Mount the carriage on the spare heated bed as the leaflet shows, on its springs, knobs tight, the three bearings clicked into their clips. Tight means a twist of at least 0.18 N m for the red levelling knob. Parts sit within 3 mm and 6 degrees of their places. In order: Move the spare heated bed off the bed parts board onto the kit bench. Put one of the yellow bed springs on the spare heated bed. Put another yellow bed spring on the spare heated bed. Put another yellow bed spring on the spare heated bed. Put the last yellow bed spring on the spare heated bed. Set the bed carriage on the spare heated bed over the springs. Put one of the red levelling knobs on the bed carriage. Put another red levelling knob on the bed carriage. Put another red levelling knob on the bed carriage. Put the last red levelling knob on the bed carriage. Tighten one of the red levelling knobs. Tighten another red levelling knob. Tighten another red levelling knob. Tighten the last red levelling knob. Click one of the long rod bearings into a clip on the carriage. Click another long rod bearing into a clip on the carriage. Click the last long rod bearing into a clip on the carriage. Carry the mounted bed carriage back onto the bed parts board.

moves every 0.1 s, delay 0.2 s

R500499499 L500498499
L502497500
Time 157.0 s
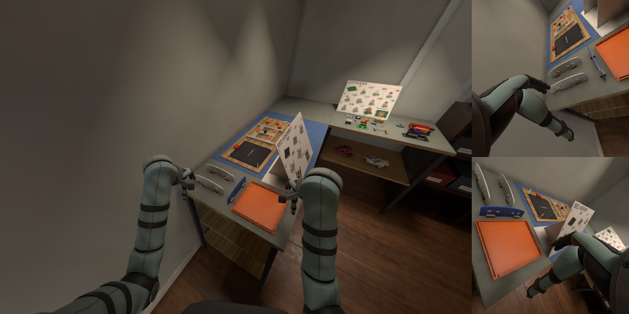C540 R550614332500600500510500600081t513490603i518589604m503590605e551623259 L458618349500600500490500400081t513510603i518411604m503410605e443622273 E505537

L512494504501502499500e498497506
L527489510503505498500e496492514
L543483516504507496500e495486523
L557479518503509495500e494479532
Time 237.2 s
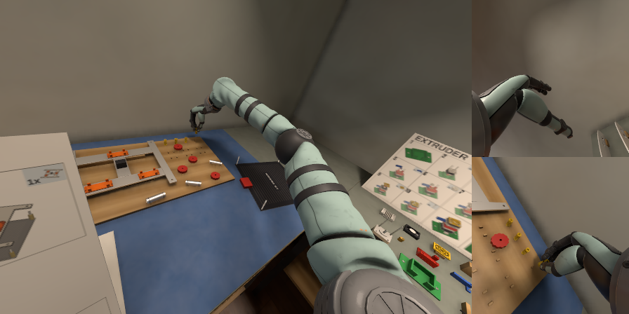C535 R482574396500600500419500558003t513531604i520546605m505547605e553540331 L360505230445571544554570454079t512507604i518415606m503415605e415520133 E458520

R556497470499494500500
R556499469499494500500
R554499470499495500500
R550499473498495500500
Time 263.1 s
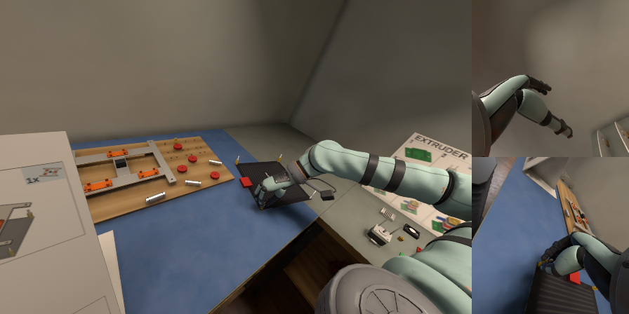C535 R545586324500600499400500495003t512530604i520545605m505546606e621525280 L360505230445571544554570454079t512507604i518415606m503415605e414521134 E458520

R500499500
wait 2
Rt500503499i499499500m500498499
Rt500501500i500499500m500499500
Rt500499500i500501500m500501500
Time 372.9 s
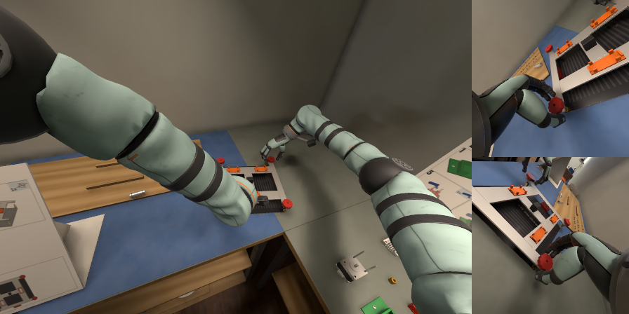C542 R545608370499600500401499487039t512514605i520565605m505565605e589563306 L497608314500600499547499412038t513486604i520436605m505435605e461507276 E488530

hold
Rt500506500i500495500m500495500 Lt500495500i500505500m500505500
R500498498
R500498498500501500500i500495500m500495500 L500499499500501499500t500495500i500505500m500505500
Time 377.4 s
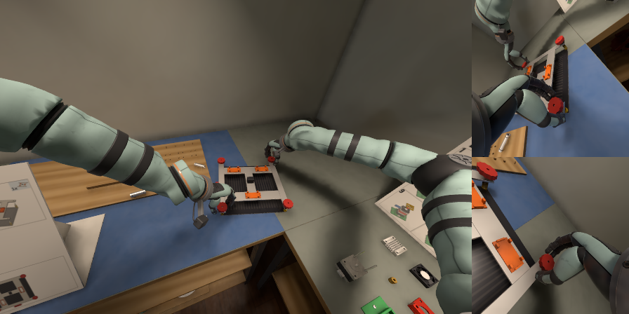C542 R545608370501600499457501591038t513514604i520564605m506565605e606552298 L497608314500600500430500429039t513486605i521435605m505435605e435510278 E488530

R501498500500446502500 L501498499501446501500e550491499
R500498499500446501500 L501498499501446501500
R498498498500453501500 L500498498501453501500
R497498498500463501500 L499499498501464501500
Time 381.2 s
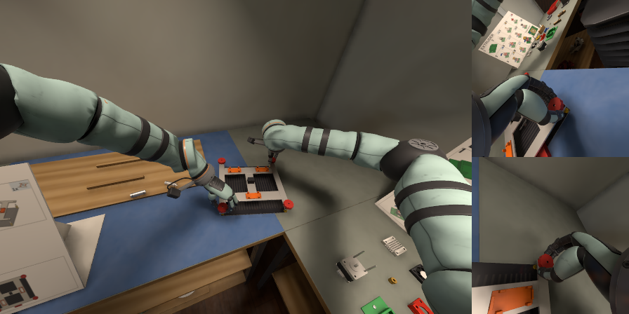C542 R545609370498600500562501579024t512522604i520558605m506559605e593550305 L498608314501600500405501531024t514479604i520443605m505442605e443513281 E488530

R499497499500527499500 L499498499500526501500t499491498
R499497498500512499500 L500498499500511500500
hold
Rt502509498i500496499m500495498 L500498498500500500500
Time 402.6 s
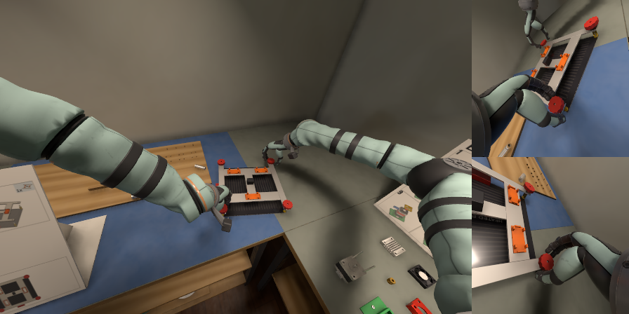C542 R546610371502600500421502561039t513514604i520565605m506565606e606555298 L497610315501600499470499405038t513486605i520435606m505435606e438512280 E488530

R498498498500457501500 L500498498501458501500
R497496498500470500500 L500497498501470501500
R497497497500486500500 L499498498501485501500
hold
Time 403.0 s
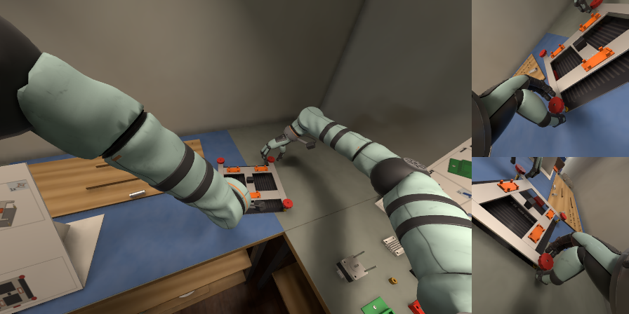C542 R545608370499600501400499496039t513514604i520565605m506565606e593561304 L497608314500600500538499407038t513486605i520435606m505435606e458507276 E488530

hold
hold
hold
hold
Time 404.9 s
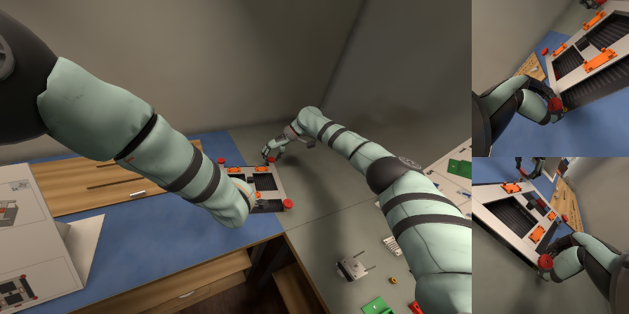C542 R546609371500600500400500500027t513520604i520559605m506560605e593561305 L498609314500600500534500406024t513479604i520442605m505441605e460508276 E488530

R499498498500551500500i499493499m500491498 L498498498500551499500e447510505
R498498498501552500500 L498499499500552499500
R498498497501551501500m500492498 L498499499500551500500
R499498497501550501500 L498498499500550499500t500486496
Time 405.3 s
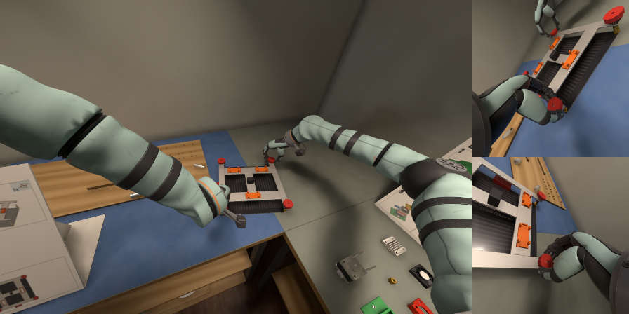C542 R546609371501600499420501560024t513521604i520557605m505558605e605555298 L498609314500600500472500404024t514478604i520442605m506441605e441511279 E488530

R499498498500550500500 L499498499500550499500
R498498499501552500500 L499498499500552499500t499487497
R498498499501552500500e469496519 L499498500500552500500i500506499m499506498
R498498499501552500500 L499498500500552500500e521515510
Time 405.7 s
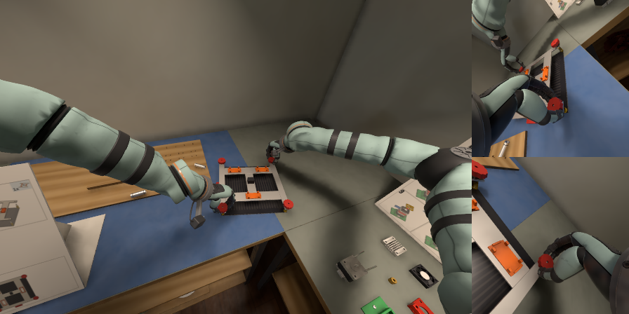C542 R546609371500600499484501599024t512521604i520557605m505558605e604548299 L498609314500600501413500451024t514479604i520443605m506442605e436510278 E488530

R498498499500552499500t502513497 L499498499499552500500t499487497i500505499e508527514
R498498499500551498500 L499498499499551501500t499488497m500505498e507532515
R498497498500544498500 L498499500500544501500t499490498i499504499m501504499
R498497498500534499500i499495499m500493498 L499498499500534500500t499491498
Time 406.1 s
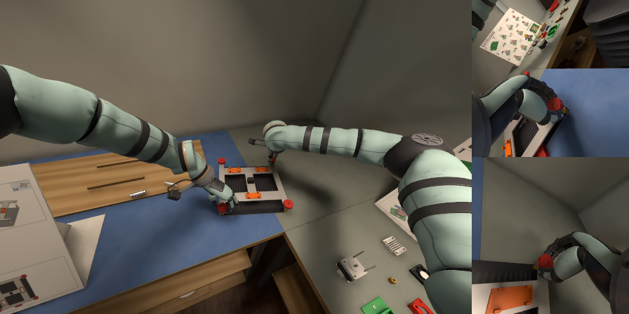C542 R545609371498600500559501581024t512521604i520557605m505558605e590547306 L498609314501600500404501528024t513479604i520443605m505442605e443515281 E488530

R498497498500520499500t503512497 L500498498500519500500t499492498i499504499
R498497498500507499500 L500498499500507500500i500503499
R498498498500502500500t502511498 L500498499m500504498
Rm500493498
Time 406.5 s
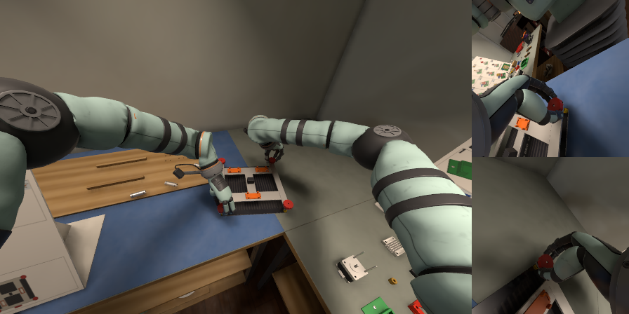C542 R545609370500600500591500542024t512521604i520557605m505558605e577545310 L497609314500600500430500571025t513479604i520443605m506441605e448523284 E488530

Rt502510498 Lt500490498i499505499m499505498
R499498498t502509498i499495499m500494498 Lt500488497i499506499m499506498e507500500
Rt502508498i499496499 L500498498t500487497e511498499
R499498498500499500500t501505499i499497499m500496499 L500498498500499500500t500491498i499504499m500504499e510498499
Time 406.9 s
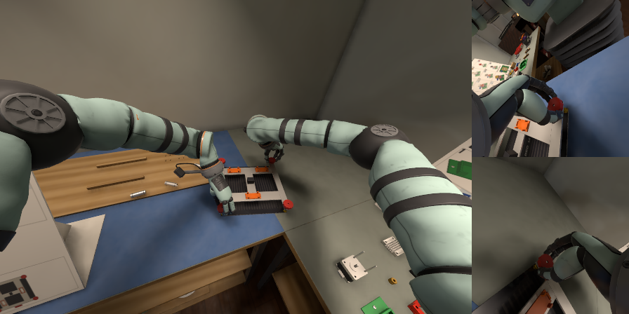C542 R545609371500600500592500540024t512521604i520558605m505558606e577546311 L497609314500600500431500572025t513479604i520443605m506441605e448523285 E488530

R499498498500498500500t500501500i500499500m500499500 L500498499500498500500t500498500i500501500m500501500e504501500
R499498498500491500500t499500500i500501500m500501500 L499498499500491500500t500501500i500499500m501499500e490502501
R499498498500471500500t499499500i500501500m500502500 L499498499501471500500t500502500i500498500m500498500e468497500
R499499498500453500500t500498500i500502500m500502500 L499498498501452500500t500502500i500498500m500498500
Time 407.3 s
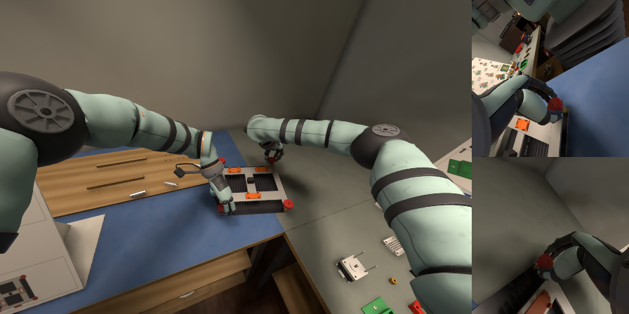C542 R545608370500600500591500542025t513521604i520558605m505559606e577545310 L498609314500600500430500571025t513479605i520442605m505441605e452521284 E488530

R499498498500445500500t500497500i500502500m500502500 L500498498500445499500t500503500i500498500m500497500
R500498498500444500500t500494500i500505500m500506500e541505481 L500498498500444499500t500505500i500495500m500495500
R501498499500444501500m500505499 L499498499500444500500m500496500
R501498499500444501500m500503499 L499498499500445500500m500498500
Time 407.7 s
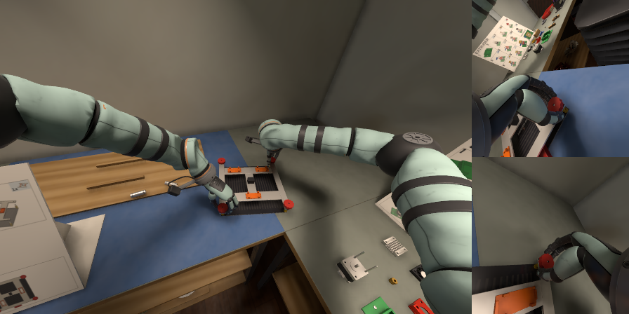C542 R545609370500600499551500586030t513519604i520561606m505562606e592547305 L498609314500600500402500518030t513482605i521440606m505439605e440515281 E488530

R500498499501446501500 L499499499500447500500
R500498500501448502500m501499500 L498499499500448500500
R501498500500449501500 L498499498501449500500
R501498500500450501500 L499499498501449501500
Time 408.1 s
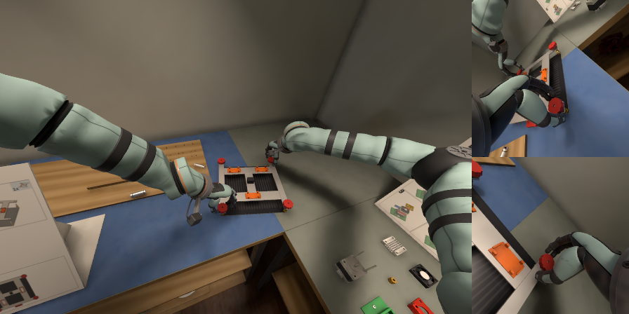C542 R545609370501600499470501595039t513514604i520565606m505566605e605549298 L498609315500600499420500440038t513486605i521435606m505435605e437509278 E488530

R500497500500448501500 L499499498500448501500e549493496
R499497500500446502500 L500499498500446501500
R498498499500452502500 L500498498501452501500
R498499498500461501500 L500498498501462501500e527508500
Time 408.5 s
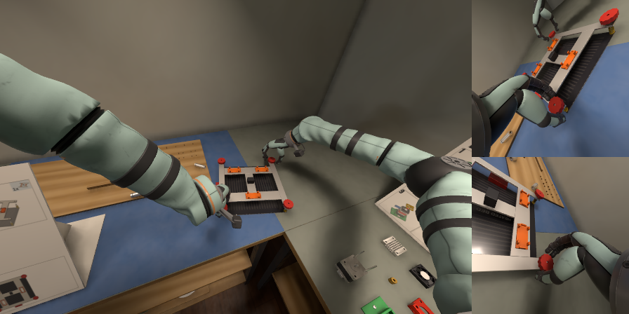C542 R546609370502600500412501547039t513514604i520565606m506565605e604556299 L497609314501600499486499401038t513486605i521435606m505435605e450506277 E488530

R498498498500476500500 L499499498501477501500
L498500498500491500500e502507504
hold
hold
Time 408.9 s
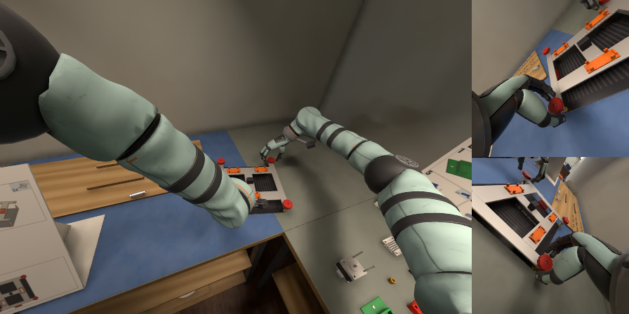C542 R545609371499600501400499491039t513514604i520565606m506565605e589561306 L497609314500600500542500409038t513486605i521435606m505435605e463507275 E488530

L500498499
hold
Rt500505500i500495500m500496500 Lt500494500i499505500m500505500
R501498498i500494500m500495500 L500498499i499506500e495505504
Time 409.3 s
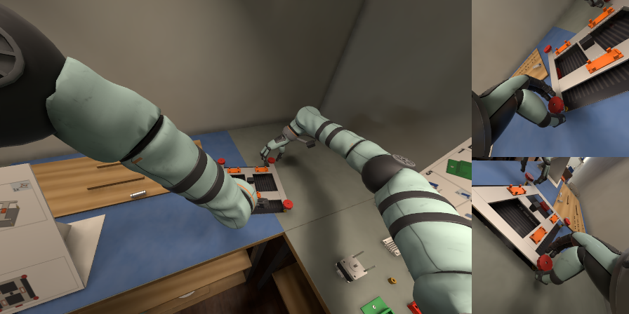C542 R545609371499600500401499490039t513514604i520565606m506565605e589561306 L497609314500600500543500410038t513486605i521435606m505435605e463508276 E488530

R502498498t500505500i500494500m500495500 L501498499t500494500i500506500m500505500e493508506
R501498498500501500500t500504500i500495500m500495500 L501499499500501500500t500498500i500502500e493508506
R500498498500502500500t500504500m500496500 L500499499500502500500t500496499i500503499m500502499e493506505
R500498498500504499500t500503499i499497499m500498499 L500498498500504500500t501490497i499505498m500504498
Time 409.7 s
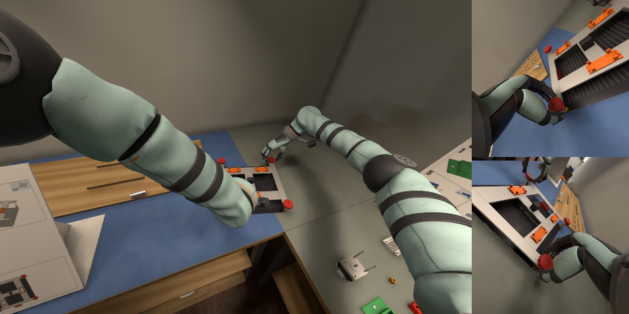C542 R546609371499600500400499490030t513518605i520560606m506561605e590560306 L498608314500600500543500410028t513481605i520440606m505440605e461508276 E488530

R500498498500507499500t501508498i499495498m499496498 L500498498500508500500t501484496i499508498m500507498
R500498498500514500500t501514496i499492497m499493497 L499498499500514500500m500507498
R500498498500525500500i499492498 L499498499500525500500i499508498m500507498
R499498498500539500500t502514496i499492498m500492498e529488485 L499498499500538500500m500507498
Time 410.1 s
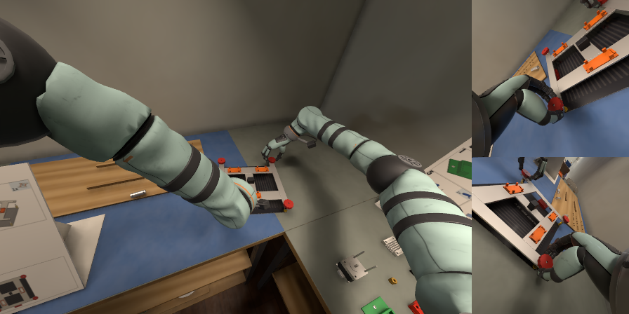C542 R546609370500600500400500496026t512520604i520558605m506559605e592560305 L498608314500600500537500407025t513478604i520441605m505441605e459509277 E488530

R499498498501548500500 L498498498500547499500
R499498498501550500500 L498499498500549499500e450512503
R499498498500549501500 L498499499500549499500
R499498498500549501500 L498498499500550499500
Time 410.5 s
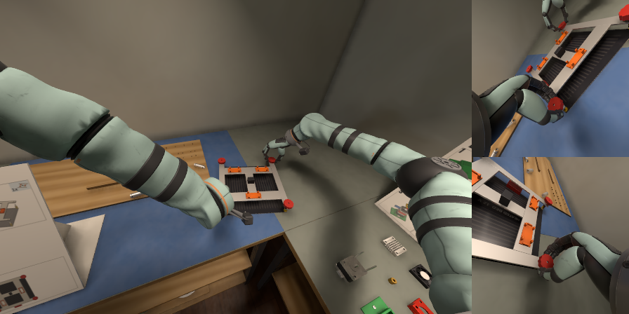C542 R546609370501600500413501548024t512521604i520557605m506559605e604555299 L498609314499600499485499401024t514478604i520442605m505441605e442512280 E488530

R499498498501550500500 L499498499500550499500
R499498499501551500500 L500498499500550499500
R499498499501551500500 L500498499500551499500e534490499
R499498499501552500500 L499498500500551500500
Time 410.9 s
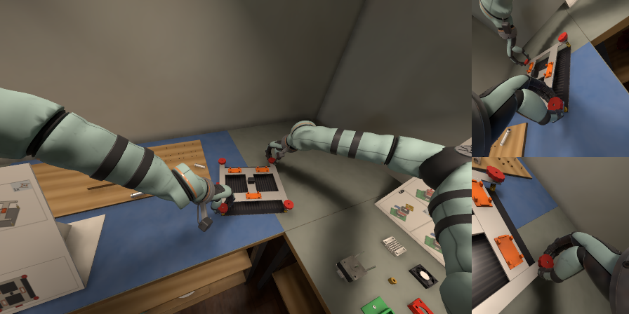C542 R546609370500600499469501595024t512521604i520557605m506559605e606547298 L498609314499600500421500438024t514478604i520442605m505441605e433512279 E488530

R497498499500552499500 L498498499499551500500e517518511
R497497499500552499500 L499498499499552500500e506529515
R497497499500550498500 L498499499500550500500e505533516
R497497499500542498500 L498498500500541501500e507530512
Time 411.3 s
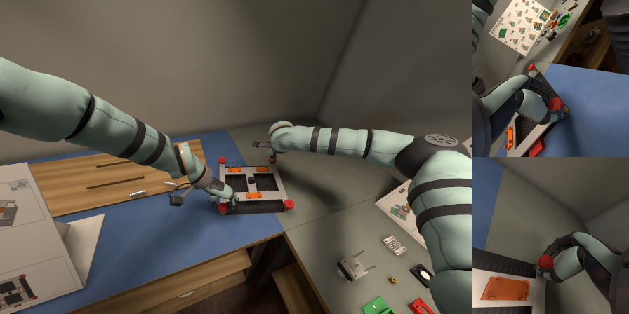C542 R546609370498600500545501589024t512521604i520557605m506559605e594546305 L498608314501600500401501511024t514478604i520442605m505442605e444511280 E488530

R498497498500532499500 L499498499500530501500t499486496i499507499
R499497498500517499500 L500498499500516500500
R499497498500505499500 L500498498
hold
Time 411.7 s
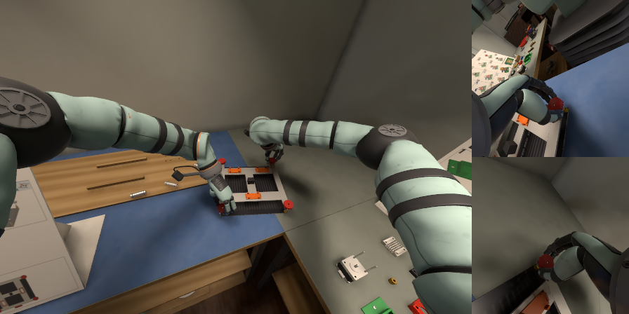C542 R546609370499600500589501545024t512521604i520557605m506559605e579545310 L498609314500600500426500568024t514478604i520442605m505442605e447523284 E488530

L500498498500500500500t498488496m500505498
Lt498488497i499506499
Lt498489497
Rt502510498i499495499m499495498 Lt499492498i500504499m500503499
